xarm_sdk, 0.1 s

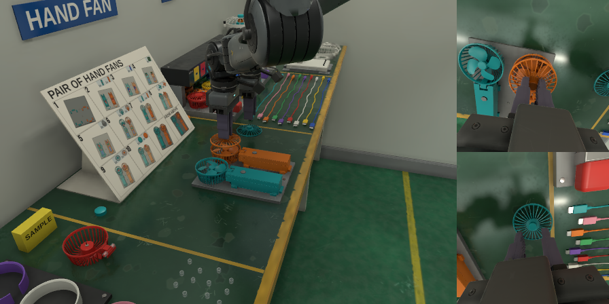R 218 -266 63, 0 0 -100, 5 -100 0, 30. L 228 -62 93, 0 1 -100, -1 -100 -1, 14. Base. Camera -68 736 524, 29 -81 -50, -94 -33 -2
right.set_servo_cartesian([217.5, -266.1, 63.4, -179.8, 0.1, 3.0])
right.set_gripper_position(268)
left.set_servo_cartesian([227.6, -61.9, 92.9, -179.6, -0.1, -0.8])
left.set_gripper_position(128)
base.move(0.0, 0.0, 0.0)

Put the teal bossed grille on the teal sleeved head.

right.set_servo_cartesian([218.2, -266.8, 44.4, -179.9, 0.0, 3.1])
left.set_servo_cartesian([227.7, -60.5, 81.9, -179.6, -0.1, -0.8])
left.set_gripper_position(71)
base.move(-0.1, 0.1, 0.0)
